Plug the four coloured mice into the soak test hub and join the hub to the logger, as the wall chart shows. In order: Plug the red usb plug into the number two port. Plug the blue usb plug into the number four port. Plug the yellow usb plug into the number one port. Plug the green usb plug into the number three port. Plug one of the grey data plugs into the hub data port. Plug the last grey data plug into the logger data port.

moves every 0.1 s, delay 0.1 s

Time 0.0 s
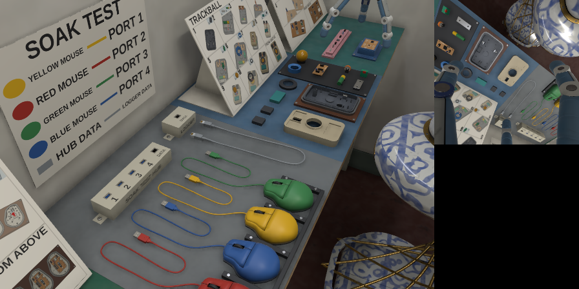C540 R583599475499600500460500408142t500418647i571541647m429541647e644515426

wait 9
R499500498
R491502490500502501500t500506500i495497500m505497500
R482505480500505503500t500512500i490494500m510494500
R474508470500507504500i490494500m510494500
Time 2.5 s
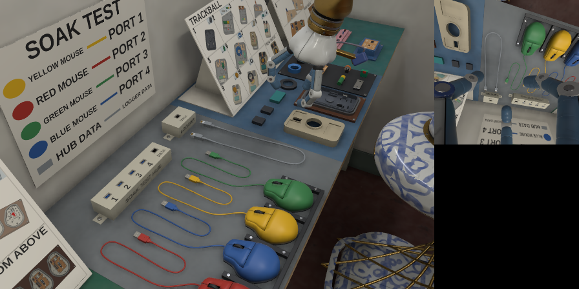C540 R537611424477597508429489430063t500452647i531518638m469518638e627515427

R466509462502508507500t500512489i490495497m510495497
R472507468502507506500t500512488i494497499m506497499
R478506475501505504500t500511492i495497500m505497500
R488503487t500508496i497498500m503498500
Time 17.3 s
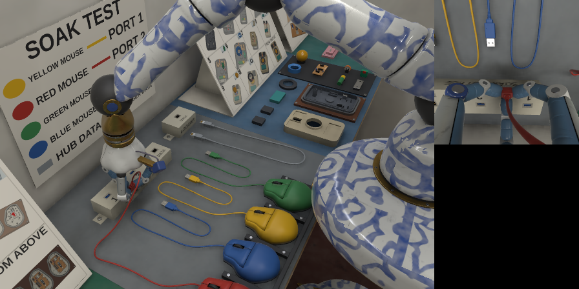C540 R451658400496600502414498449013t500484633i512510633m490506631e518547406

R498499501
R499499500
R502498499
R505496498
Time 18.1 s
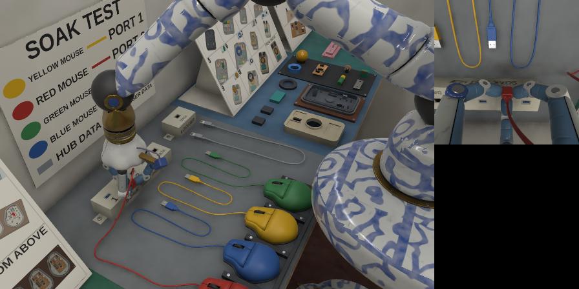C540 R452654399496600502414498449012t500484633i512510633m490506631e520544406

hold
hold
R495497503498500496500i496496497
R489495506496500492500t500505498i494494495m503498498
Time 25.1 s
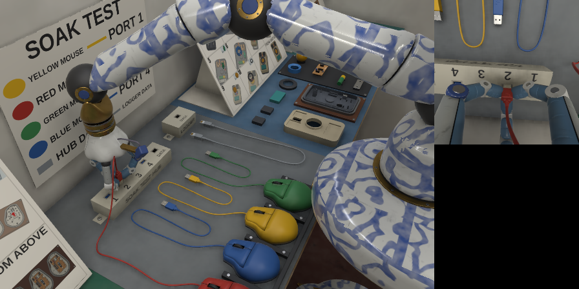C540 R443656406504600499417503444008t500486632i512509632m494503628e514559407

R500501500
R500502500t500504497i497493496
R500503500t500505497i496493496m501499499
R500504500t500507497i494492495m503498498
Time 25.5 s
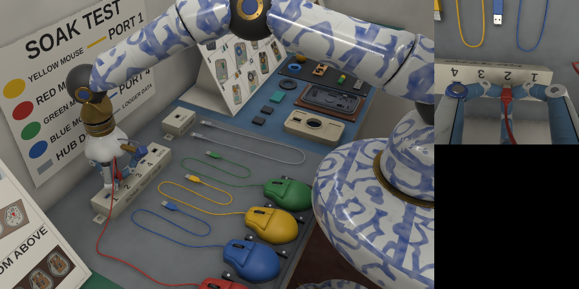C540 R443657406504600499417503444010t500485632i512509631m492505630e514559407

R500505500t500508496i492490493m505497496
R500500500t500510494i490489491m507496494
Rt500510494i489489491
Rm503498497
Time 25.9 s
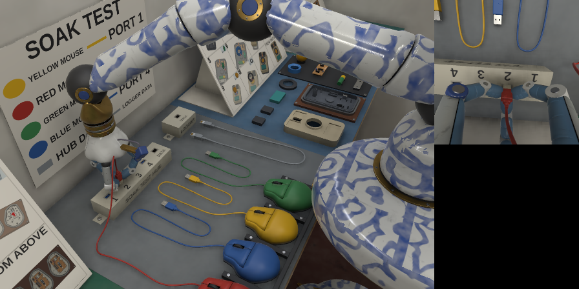C540 R443657406505600499417503444006t500486632i511509631m497502626e514560407

Rm503498498
hold
hold
Rt500510494i489488490
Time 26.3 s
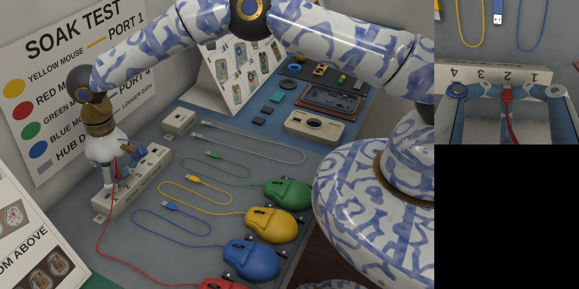C540 R443657406505600499417503444006t500486632i511509631m497502626e514559407

R501500500
hold
Rt500509495i491489492m501499499
R501501499t500506496i494490494m499501501
Rt500506497
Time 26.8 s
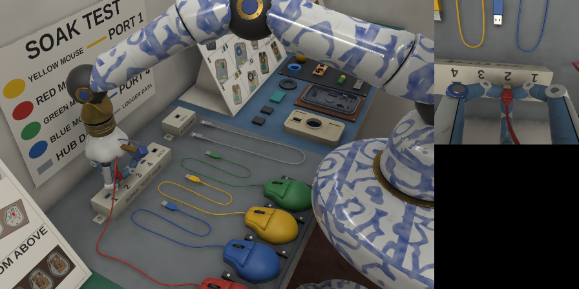C540 R444657406504600499417503444006t500486632i511509631m497502626e514559407

R501501500
R500502500t500507496i493489493m501499499
Rt500508495i491488492m503498498
R500504500t500509495
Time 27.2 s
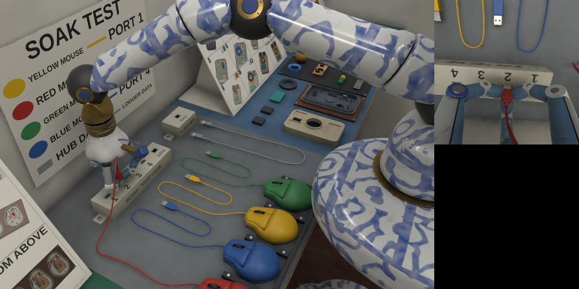C540 R444657406504600499417503444006t500486632i511509631m496503627e514559407

R499505500
R500500500
hold
hold
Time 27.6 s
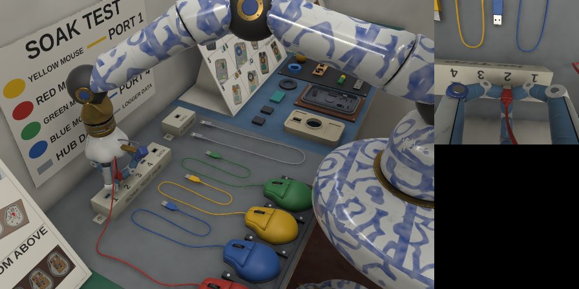C540 R444657406505600498417503444006t500486632i511509631m497502627e514559407

hold
hold
hold
R500500500
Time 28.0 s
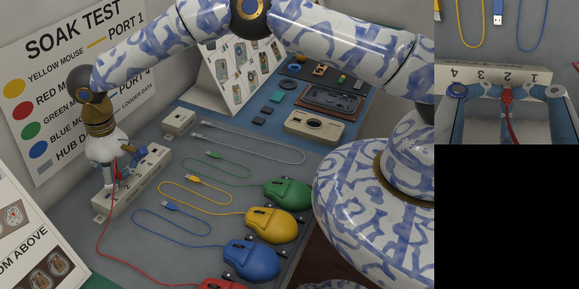C540 R444657406504600499417503444006t500486632i511509631m497502627e514559407

R500499500
R500498500t500508495i492489492m502499498
R499498500t500505497i496491495m498502501
R499499501
R499500501
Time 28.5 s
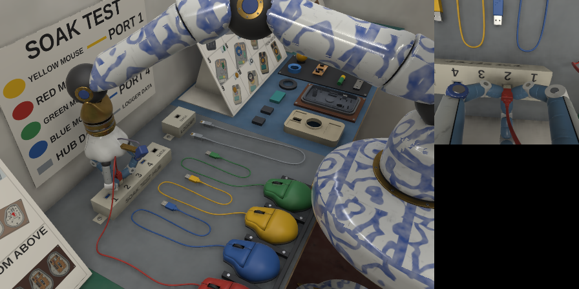C540 R443656406504600499417503444006t500486632i511509631m496502627e514559407

Rt500504498i496492496m497501502
Ri497493497
hold
hold
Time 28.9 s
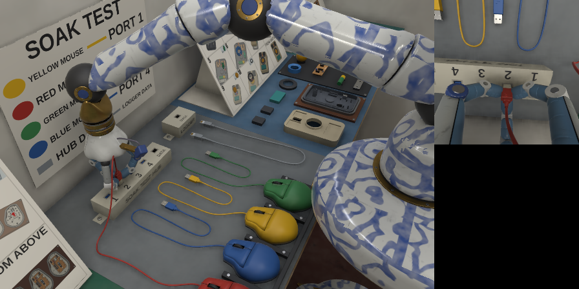C540 R443656406505600499417503444009t500485633i511509632m494504629e514559407

R500499500501500502500i496493496
R500499500502500503500
R500499500503501504500
R500499500503501503500
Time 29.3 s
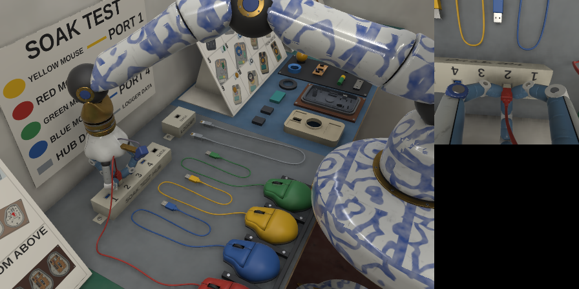C540 R443656406502600500417502444009t500485633i512509632m493504629e515558407

R500499501502500502500
hold
R500499500
hold
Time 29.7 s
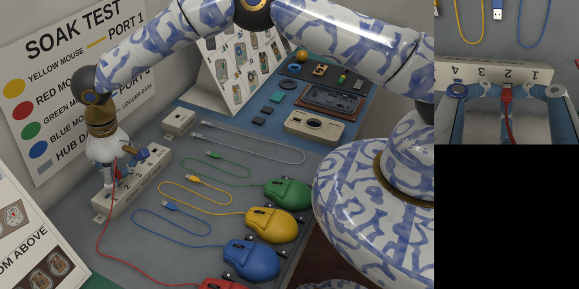C540 R443656406499600503417501445009t500485633i512509632m493504629e515555407

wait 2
R500501500
R500502500
R501503500
R501503500
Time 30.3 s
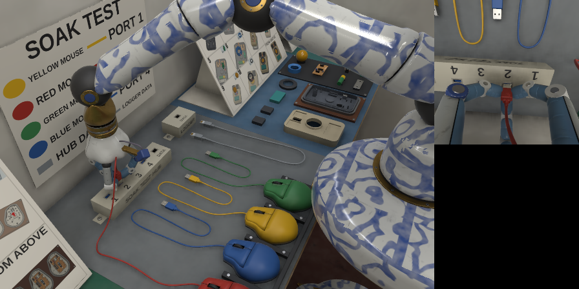C540 R443656406499600503417501445009t500485633i512509632m493504629e515555407

R500503500
R500504500
R500504500
R500505500t500506497i495492496m501499499
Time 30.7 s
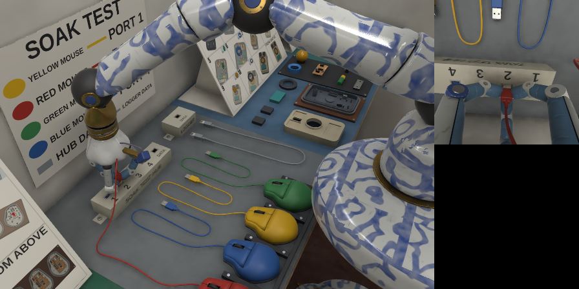C540 R443658406499600503417501445009t500485633i511509631m493504629e515556407

R500505500t500507496i494491494m503498497
Rt500508495i492490493m505497496
Rt500509495i491490492m505497496
Rt500510494i489489491m505497497
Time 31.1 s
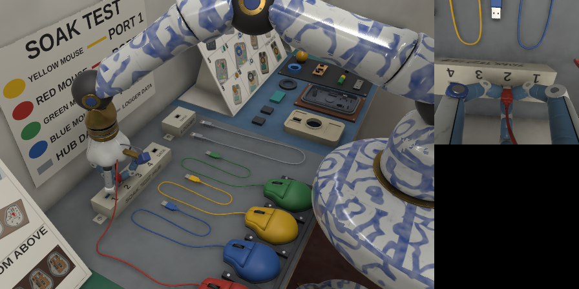C540 R443658406499600503417501445006t500486632i511509631m496502627e515557406

Ri489488490m504498497
Rt500508495i490491493m503499498
Rt500503498i496496497m501499499
R500501501t500499500i500500501m499500500
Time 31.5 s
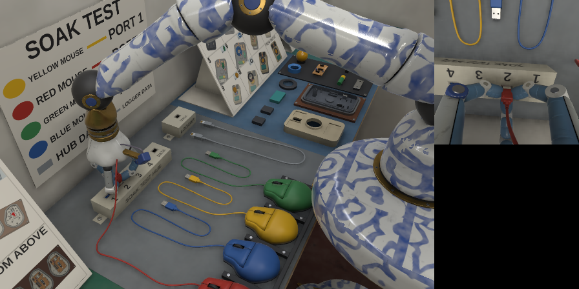C540 R443658406499600503417501445006t500486632i511509631m497502626e515557406

R500500500t500498500i501500500m499501500
R501499500t500498500i502501500m498501500
R502497499500502501500t500498500i503501500m497502500
R503494499499504502500t500498500
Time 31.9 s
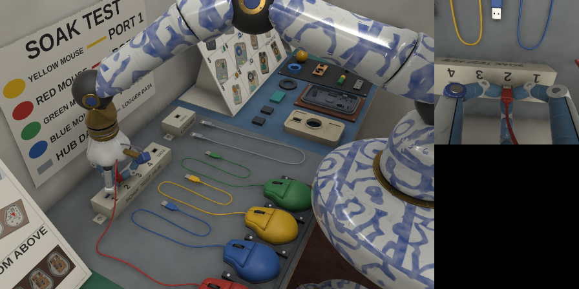C540 R443658406499600503416501445010t500483632i512511631m495503626e515556407

R503492498499505502500i502500500
R503492498499504501500i501499500m495503502
Ri500499500
R501498500500501500500m496502502
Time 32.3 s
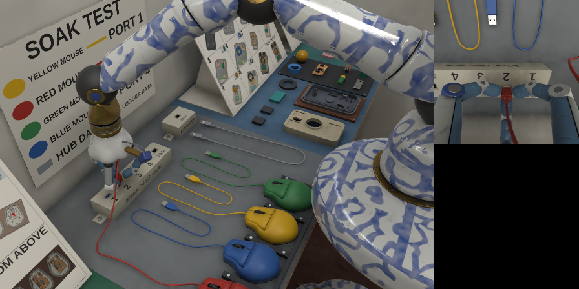C540 R444655405497600502413498450015t500482632i514510631m491505628e517552407

Rm496502502
Ri501499501m496502503
Rt500503501m498501504
Rt500505501i498497501m501500503
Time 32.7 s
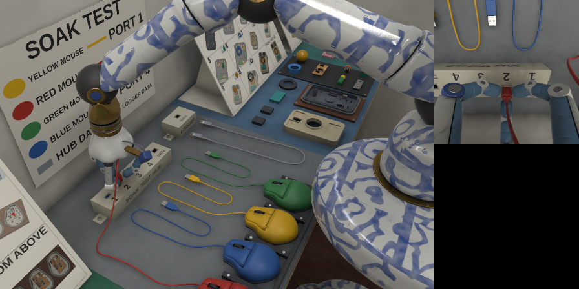C540 R444655405497600502413498451018t500482632i515510632m487507630e517552407

Ri497497501m503499502
Rt500505500i496497500m504498500
Rt500502498i497498498m503498498
Rt500506495i492495493m508495493
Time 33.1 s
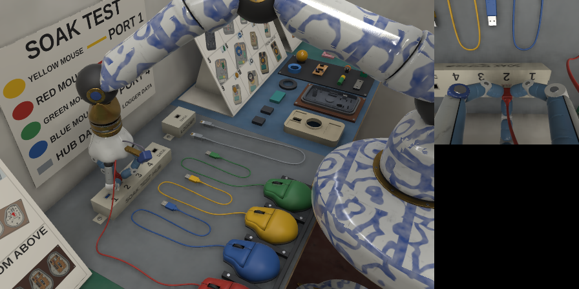C540 R444655405497600502413498451011t500487633i513507633m489507633e517552407

Rt500507494i490495492m509495492
R500501500t500507495i490495492m509495492
R500503500t500508495i489494492m510494493
R499505500i488494491m510494492
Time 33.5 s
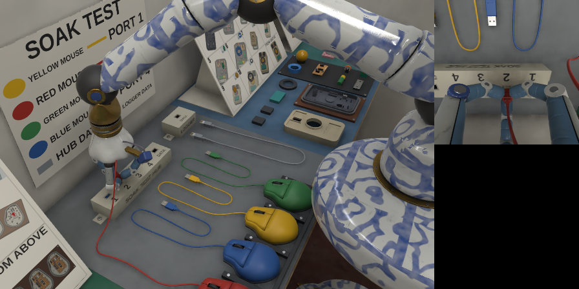C540 R444656405497600502413498451009t500488631i512507631m490506631e517552407

R499507500t500509494i487493490m512493491
R499509500t500511493i485492489m513492490
R499510501t500512492i485492488m514492489
R499511501t500513491i484492488
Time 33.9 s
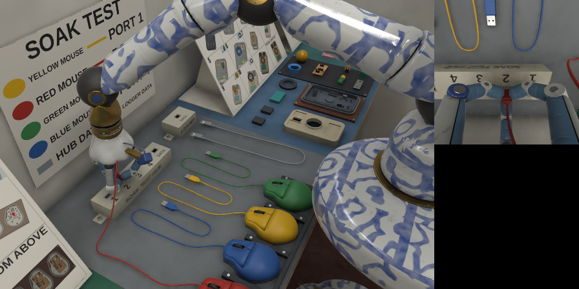C540 R444657405497600502413498451009t500487631i512506630m490505630e516553407

R499512500
R499513500i484491487m515492488
R499512500
R499513500t500514490i483491487m516491487
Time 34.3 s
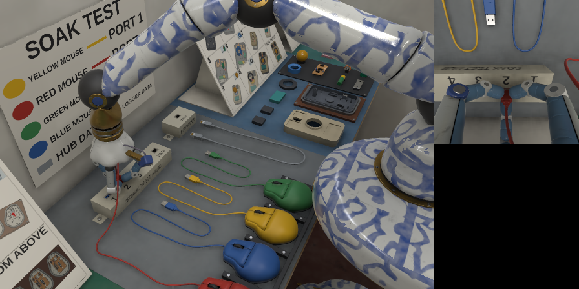C540 R444658405497600502413498451009t500487631i512506630m490505629e516554407

Rt500515490i482490486m517491486
Rt500516489i480490485m518490485
Rt500517488i480489484m519490484
R499511500
R499508500
R499505500
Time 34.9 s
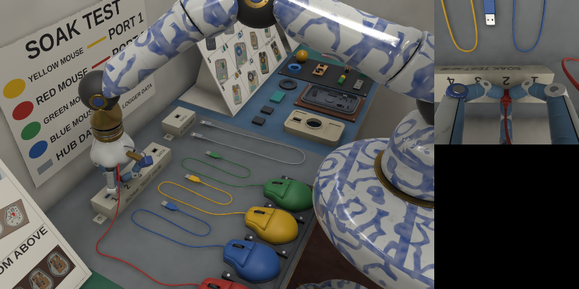C540 R444658405497600502413498451009t500486631i512506629m490505629e516554407

R499502500
R499499500
R499498500
R499496500t500515489i481490485m518491485
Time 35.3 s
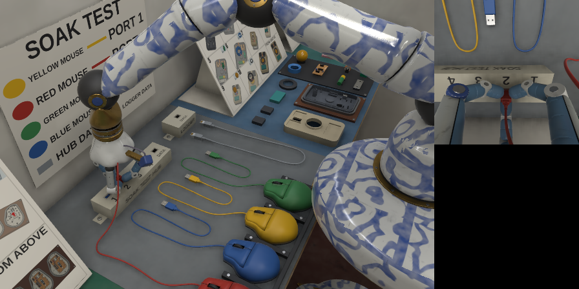C540 R444658405497600502413498451009t500487632i512506630m490505630e516553407

Ri482491485m517491486
Rt500513490i484491486m515492487
Rt500512491i485492487m514493488
Ri486493488m513493489
Rt500511492i487493489m512494490
Rt500510493i487494490m511494491
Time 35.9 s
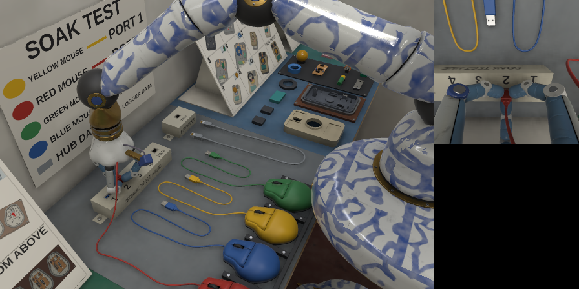C540 R444658405497600502413499451009t500487632i512506631m490505630e516553407

R499496500i488494490
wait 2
Rt500508494i490495492m509496493
Rt500503498i496498498m504498498
Rt500499500i501500500m499500500
Ri501501500m499501500
Rt500498499i502502499m499501499
Rt500498499i502502499m498501499
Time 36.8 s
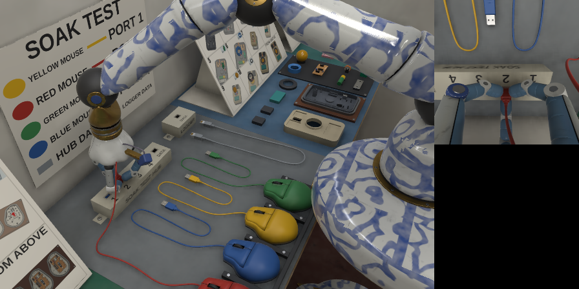C540 R444657405497600502413498451011t500485633i513506632m489505631e516553407

Rt500495499i504503500m495503500
Rt500494500i505503501m494504501
Rt500496500i503503501
Ri502502501m497503501
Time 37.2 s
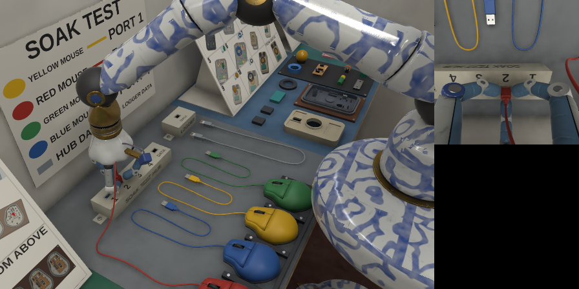C540 R444657405497600502413498451022t500479632i517509632m485508631e516553407

Rm498502501
hold
hold
R500486500
R500470500
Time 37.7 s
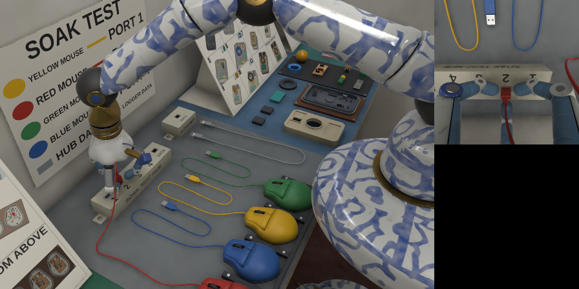C540 R444656405497600502413499451026t500479632i518510632m482511632e517552407

R501456500
R503452500500500501500
R514455496502500504500
R528465491504500507500
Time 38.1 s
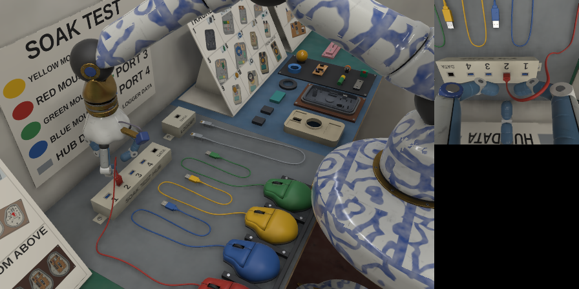C540 R444641405496600502413498451026t500479632i518510632m482511632e521543406

R541480487506500510500
R548495485507500512500e538451481
R546511485507500512500
R539524488506500510500
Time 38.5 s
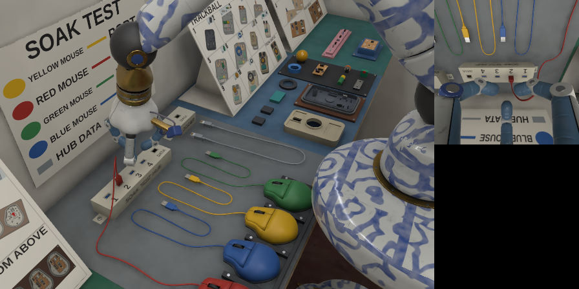C540 R459631400481598511414489450026t500479632i518510632m482511632e536521401

R525534491503500506500
R512540495501500502500
R504544499501500500500
R501544500
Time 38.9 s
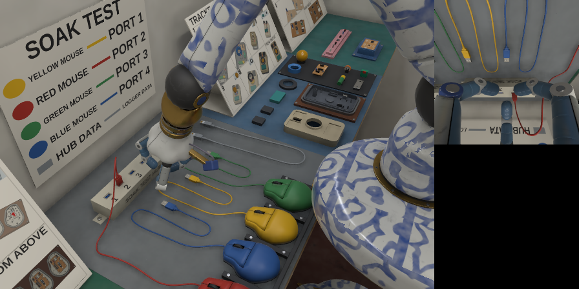C540 R471644396472595516415483449026t500479632i518510632m482511632e535518389

R500538500
R499530500
R499517500
hold
